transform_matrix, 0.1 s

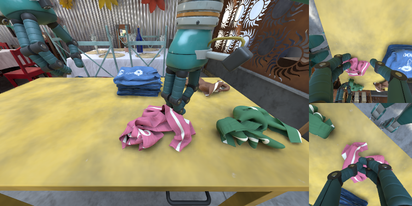R 390 -59 915, 0 2 -100, -65 76 1, 0, tips 0 -3 142, 12 3 146, -12 0 144. L 463 212 989, -1 -26 -97, 100 0 -1, 45, tips 0 31 146, 12 -30 147, -12 -30 146. Base. Head 0 35. Camera 196 0 1059, 82 0 -57, 0 -100 0
right matrix: -0.763 -0.646 0.002 0.390 -0.646 0.763 0.016 -0.059 -0.012 0.011 -1.000 0.915; gripper: 0.000; thumb: 0.000 -0.003 0.142; index: 0.012 0.003 0.146; middle: -0.012 0.000 0.144
left matrix: 0.002 1.000 -0.006 0.463 0.967 -0.003 -0.257 0.212 -0.257 -0.005 -0.967 0.989; gripper: 0.045; thumb: 0.000 0.031 0.146; index: 0.012 -0.030 0.147; middle: -0.012 -0.030 0.146
base: 0.000 0.000 0.000
head: 0.000 0.609

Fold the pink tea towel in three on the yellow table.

right matrix: -0.780 -0.626 0.002 0.389 -0.626 0.780 0.016 -0.061 -0.012 0.011 -1.000 0.911; gripper: 0.010; thumb: 0.000 -0.017 0.144; index: 0.012 0.014 0.147; middle: -0.012 0.017 0.148
left index: 0.012 -0.031 0.147; middle: -0.012 -0.031 0.146
